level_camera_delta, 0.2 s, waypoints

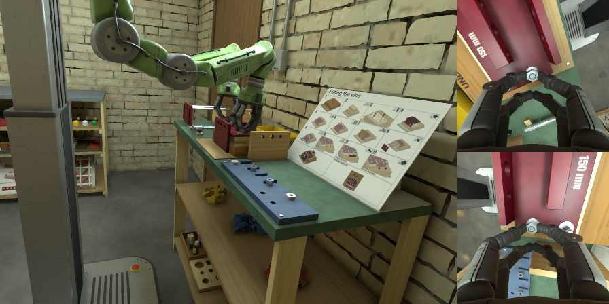R 71 201 964, -15 99 -1, 90 14 42, 11, tips 18 -15 147, 18 12 145, -18 4 143, -18 -6 143. L 5 202 1148, -4 99 -10, -100 -3 8, 11, tips 19 13 146, 18 -15 147, -18 -5 143, -18 6 143. Base. Camera 1153, 2 29 96, 100 -8 0

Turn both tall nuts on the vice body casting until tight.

R491498498488554504489t500519491i500477489m500485492r500515492 L508499497499554481489t500485494i500524489m500513493r500487494 B500500500
